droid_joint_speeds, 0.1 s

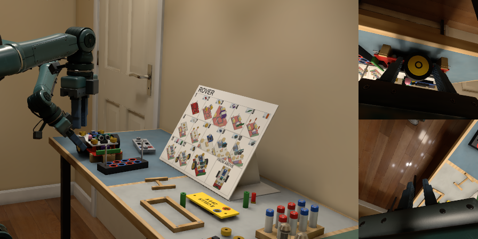R joints 104 101 -91 127 -85 102 72, 281 -424 216, 0 -1 -100, 71 71 0, 21. L joints 84 5 -118 113 -145 86 122, 405 -17 45, 65 0 -76, -1 100 0, 68. Torso joints 396. Base. Camera -58 -1534 471, 48 85 -20, 87 -48 5

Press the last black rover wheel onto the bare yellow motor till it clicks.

[0.00, -0.01, 0.00, 0.00, 0.00, 0.00, 0.00, 0.81, 0.12, 0.01, 0.18, 0.38, 0.17, 0.33, 0.08, 0.39, 0.000, 0.000, 0.000, 0.00]
